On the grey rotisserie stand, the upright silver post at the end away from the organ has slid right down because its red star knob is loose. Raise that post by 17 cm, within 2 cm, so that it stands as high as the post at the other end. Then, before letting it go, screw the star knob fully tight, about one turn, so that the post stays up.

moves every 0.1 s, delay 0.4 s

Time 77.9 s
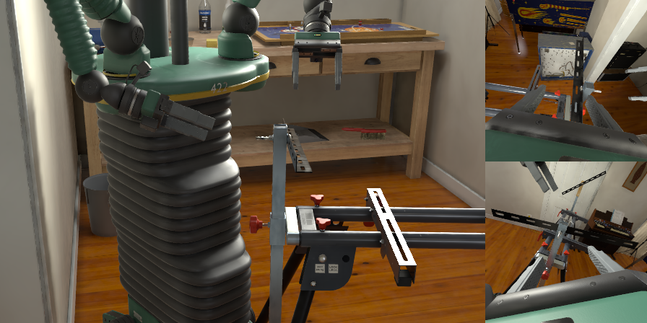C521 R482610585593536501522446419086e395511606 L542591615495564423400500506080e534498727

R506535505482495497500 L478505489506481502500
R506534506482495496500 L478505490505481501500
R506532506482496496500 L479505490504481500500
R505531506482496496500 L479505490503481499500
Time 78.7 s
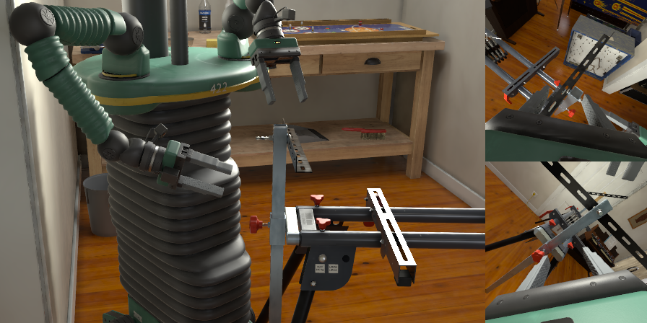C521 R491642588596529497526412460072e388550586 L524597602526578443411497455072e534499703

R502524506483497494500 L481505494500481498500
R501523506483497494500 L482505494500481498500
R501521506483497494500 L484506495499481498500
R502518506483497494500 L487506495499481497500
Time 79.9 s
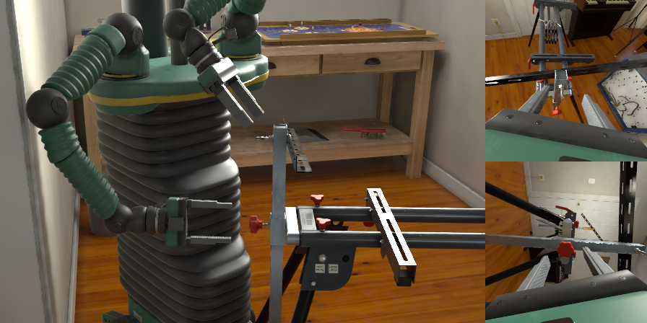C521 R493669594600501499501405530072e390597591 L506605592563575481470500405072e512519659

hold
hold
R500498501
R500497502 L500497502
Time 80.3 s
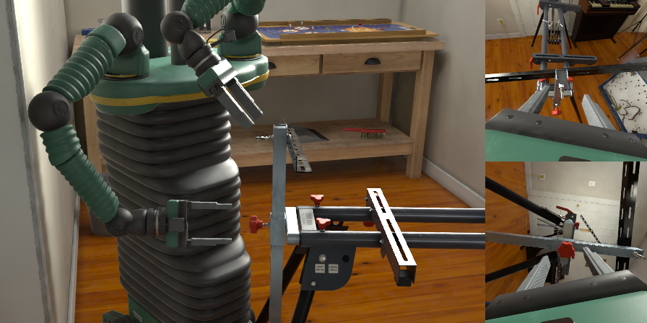C521 R493670594600500499500406533072e391599592 L506605592564575482473500404072e510521657

hold
R500497501
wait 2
R510499501495501500500 L510509502500492500500
R520499500490501500488 L520521503500485500488
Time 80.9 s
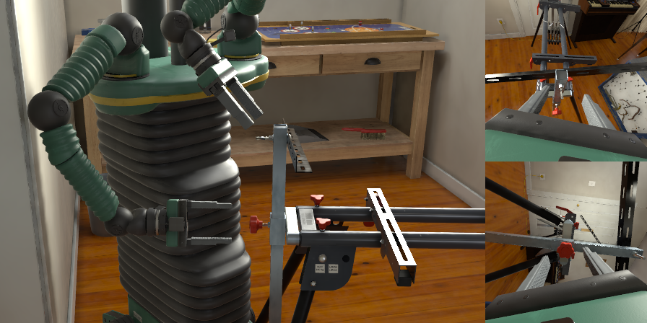C521 R493669594600500499500406533072e391599592 L506605592564575482473500404072e510521657

R527500498488501500500 L528530502500483500500
R530500498488501501500 L532533502500484501481
R529499500492500501500 L530532502499490501500
R525498501497500500496 L526527502499496500494
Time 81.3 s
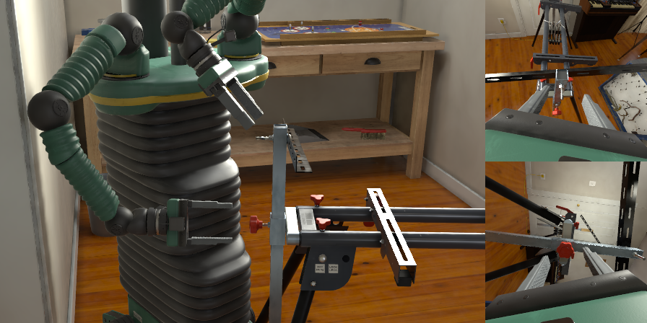C521 R494669594600500499500407536072e391599592 L507606592565575485477500403072e510522656

R518498501 L519519502
R513498501 L513513501
R508498501 L508508501
R504498501 L505504501
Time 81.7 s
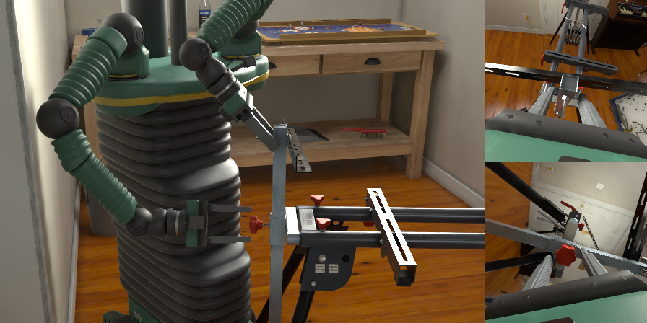C521 R506670593600500498501413550060e396604592 L520620593566575499499500400052e513532651

R502498501 L502501502
L500499502
hold
R500499501500500500460 L500498501500500500460
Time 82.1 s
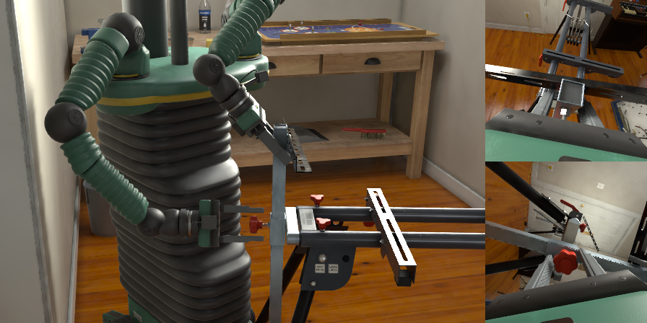C521 R512670593600500498501413550056e399606592 L526628593566575499499500400046e516536650

R500499501500500500460 L500498501500500500460
R500499502500500500460 L500498502500500500460
R500498502500500500460 L500498501500501500470
L500498501500500500500
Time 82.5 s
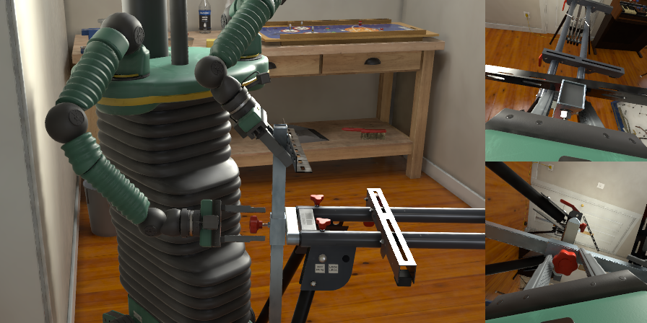C521 R513669593600500498501413550056e399606592 L527628593566575499499500400046e517536650

hold
hold
L500491501e502500501
L500482501e503495503
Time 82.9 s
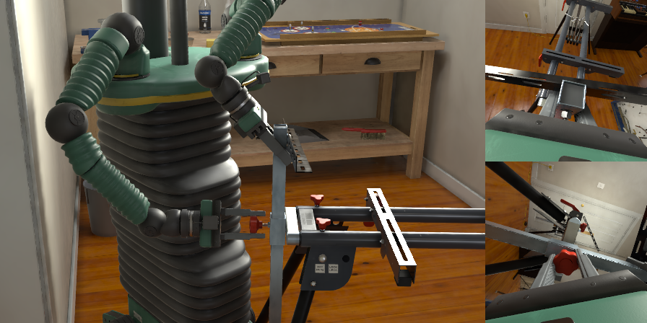C521 R513670593600500498501413550041e400606592 L527628593566575499498500400030e517536650

L500466501
L500451501
L500443501
L500439501
L500438501
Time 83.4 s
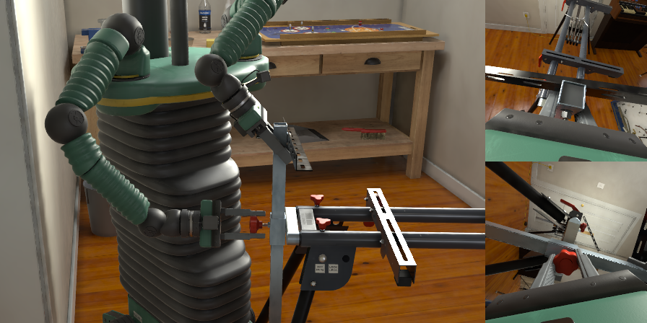C521 R513670593600500498501413549042e399606592 L527626593566575499498500400030e517535651

L500438501
L500446501
L500455501
L500466501
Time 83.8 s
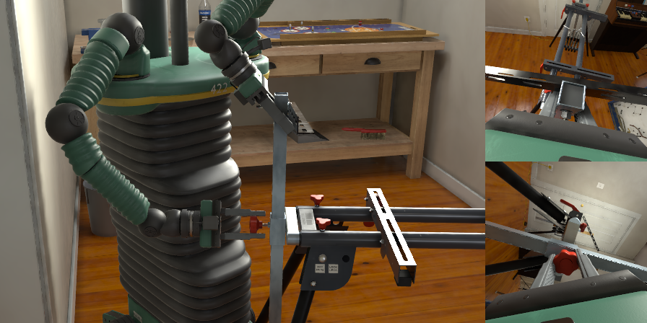C521 R513670593600499498501413549042e399606592 L527606593566575499498500400030e518525656

L498468501
L498476501
hold
hold
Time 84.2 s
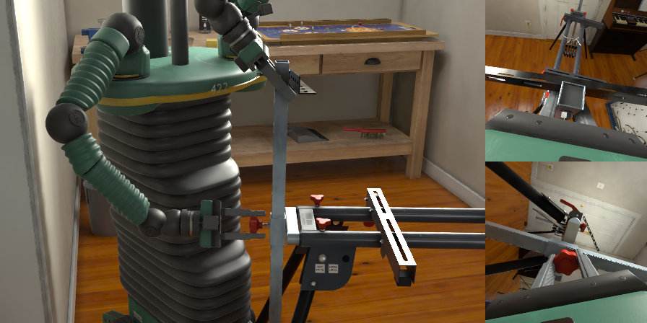C521 R513670593600499498501413550042e400606592 L527589593566575499498500400030e516518661

hold
R500498502513500500500
R500498502529500500500
R500498502543500499500
R500497502551500499500
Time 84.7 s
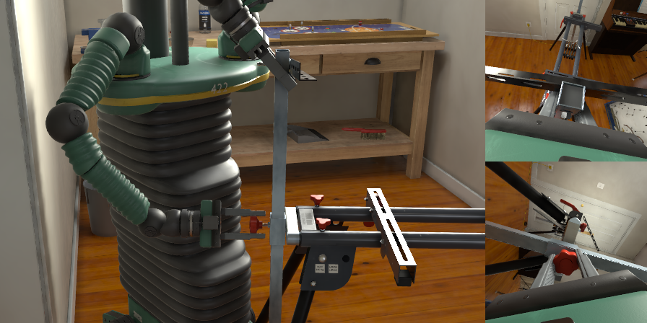C521 R513670593600500498501413550042e399606592 L526584593566576499498500400030e515516663

R500497502555500499500
R500497502557500499500
R500497502557500499500
R500496502557500499500
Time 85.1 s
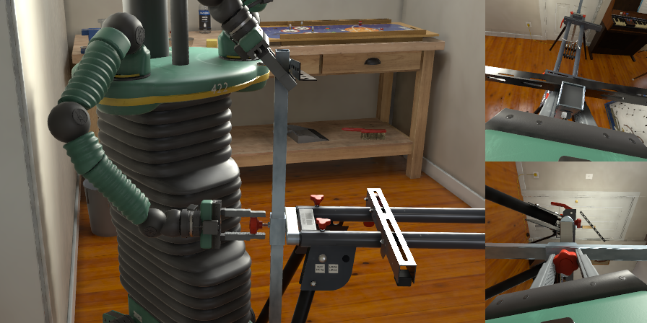C521 R513670593600500498500401515042e401605591 L526584593566576499498500400030e515516663

R500496502556500499500e512492493
R500496502556500499500e513492493
R500496502556500499500
R500496501556500498500
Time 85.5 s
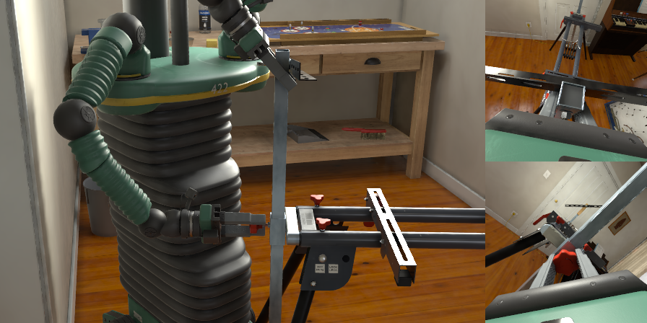C521 R513670593600500498498422438042e405603589 L526584593566575499498500400030e515516663

R500496501556500498500
R500496501556500498500
R500496500556500499500
R500496500556500499500
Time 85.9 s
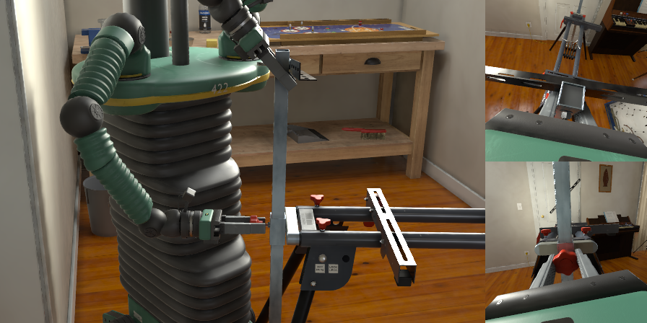C521 R513670593600500498498493400042e410600587 L526584593566575499498500400030e515516663

R500496500556500499500
R500496500556501499500
R500496500556501499500
R500497500556501499500
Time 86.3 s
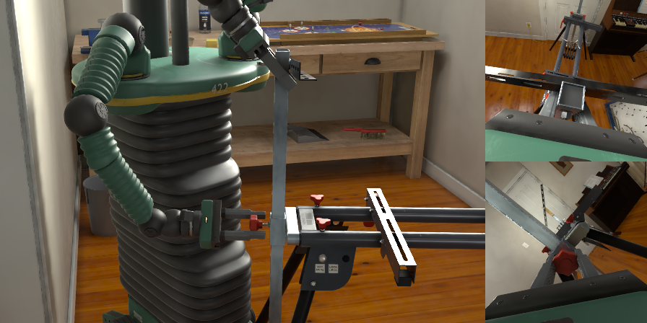C521 R513670593600500498499569428042e412599586 L526584593566575499498500400030e515516663

R500497500556501499500
R500497500555500499500
R500497500547500499500
R500498500536500500500
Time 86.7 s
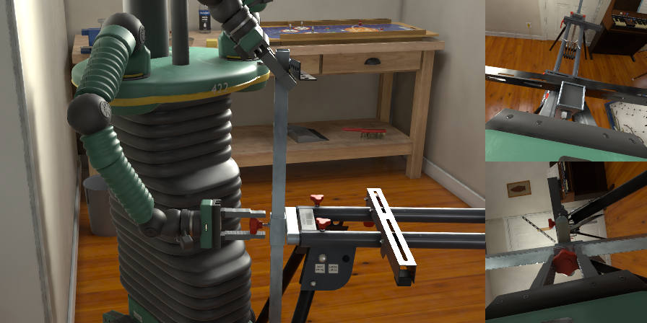C521 R513670593600500498500600502042e414599585 L526584593566575499498500400030e515516663

R500498500521500500500
hold
hold
hold
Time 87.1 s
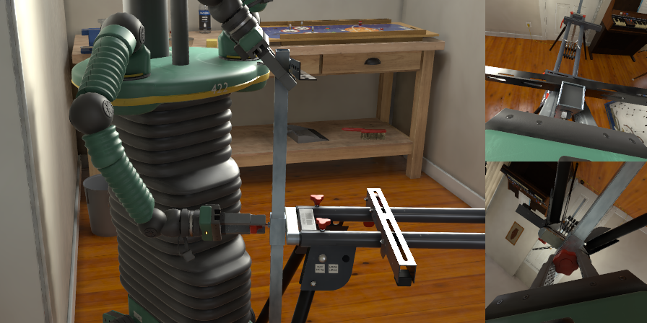C521 R513670593600499498502570571042e415598585 L526584593566575499498500400030e515516663

R500498500498500501516e504497498
R500498500493500501500
R499498501476500501500
R499498502459500501500
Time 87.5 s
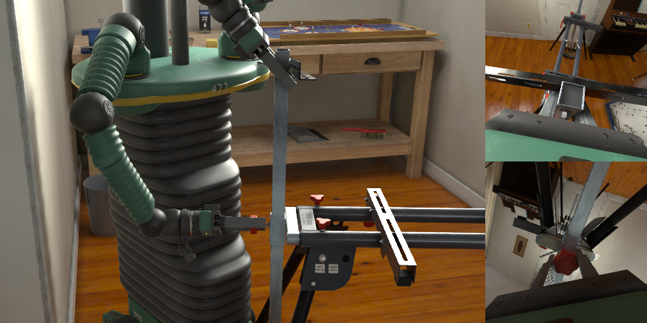C521 R513670593600499498502555583042e416598585 L526584593566575499498500400030e515516663

R499499502451500501500
R499499502449500502500
R499498501449500502500
R499498501449499501500
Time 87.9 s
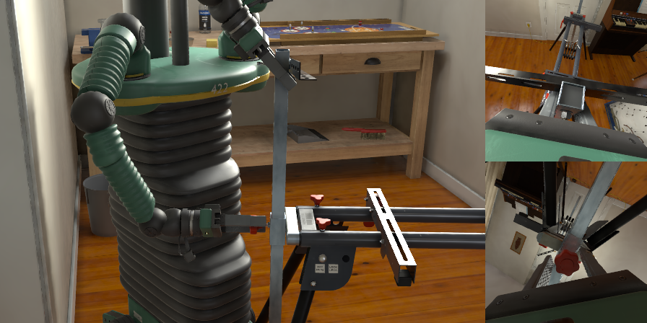C521 R513670593600500498502567574058e416597584 L526584593566575499498500400030e515516663

R499498501449499501500e500501501
R499498502449500501500
R500498502449500501500
R500498501451500501500
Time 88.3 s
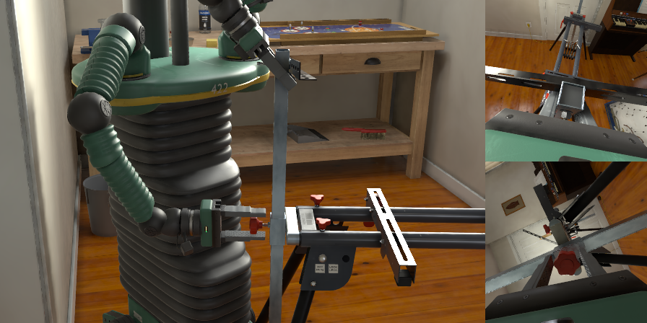C521 R513670593600500498500600501058e414598585 L526584593566575499498500400030e515516663

R499498501460500501500
R499498502472500501460
R499498502484500500460
R499498501494500500460
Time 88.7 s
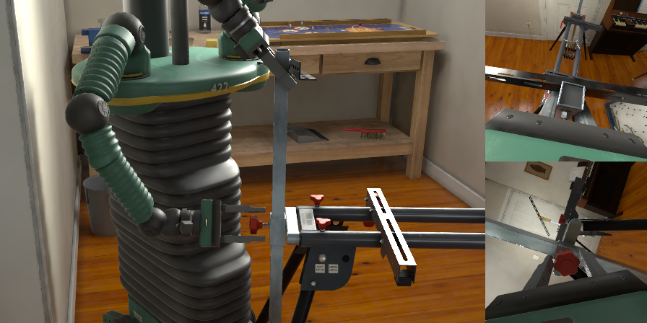C521 R513670593600500498499580439058e413599585 L526584593566575499498500400030e515516663

R499498502507500500490
R500498501520500499490
R500498501534500499490
R500498501545500499500
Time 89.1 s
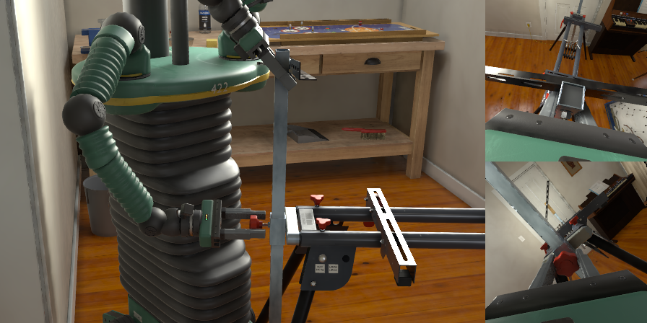C521 R513670593600500498498546411042e411599586 L526584593566575499498500400030e515516663

R500498502550500499500
R500497502551500499500
R500497502552500499500
R500497502551500499500
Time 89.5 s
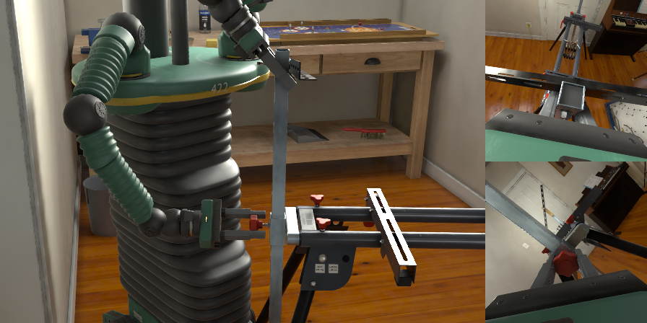C521 R513670593600500498499568426042e412599586 L526584593566575499498500400030e515516663

R500497502546500499500e508495497
R500497502540500499500
R500497502532500500500
R500496502524500500500
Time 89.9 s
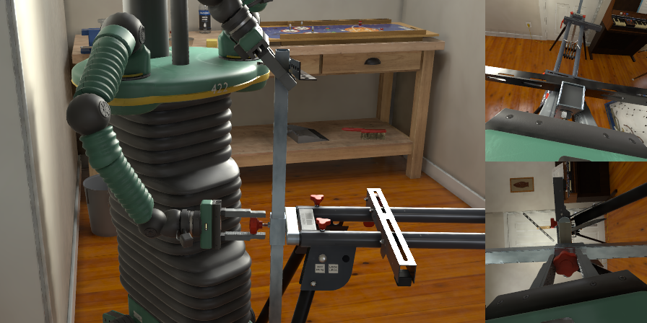C521 R513670593600500498500600492042e414599585 L526584593566575499498500400030e515516663

R500496502514500500500
hold
hold
R499497501503500500519 L496495501
